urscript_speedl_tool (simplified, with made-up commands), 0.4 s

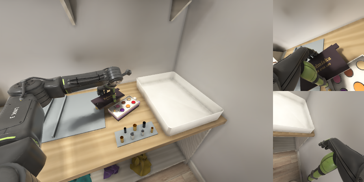R 418 303 126, 0 100 0, 39 0 92, 96, tips 15 -12 123, 21 106 124, 4 106 125, -13 107 122, -28 104 102. L -165 441 516, -1 100 -1, 71 1 -70, 91, tips 15 5 125, 21 -101 126, 4 -101 125, -13 -101 121, -28 -97 106. Base. Camera 545, 0 61 79, 100 0 0

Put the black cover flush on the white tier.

right: speedl(in_tool([-0.002, 0.000, 0.001, 0.00, 0.00, 0.00]), a=5)
right: rq_move(0)
right: set_thumb([0.000, 0.000, 0.000])
right: set_index([0.000, 0.000, 0.000])
right: set_middle([0.000, 0.000, 0.000])
right: set_ring([0.000, 0.000, 0.000])
right: set_little([0.000, 0.000, 0.000])
left: speedl(in_tool([0.075, 0.098, 0.056, 0.00, 0.00, -0.02]), a=5)
left: rq_move(52)
left: set_thumb([0.000, 0.000, 0.000])
left: set_index([0.000, 0.000, 0.000])
left: set_middle([0.000, 0.000, 0.000])
left: set_ring([0.000, 0.000, 0.000])
left: set_little([0.000, 0.000, 0.000])
set_base([0.000, 0.000, 0.000])
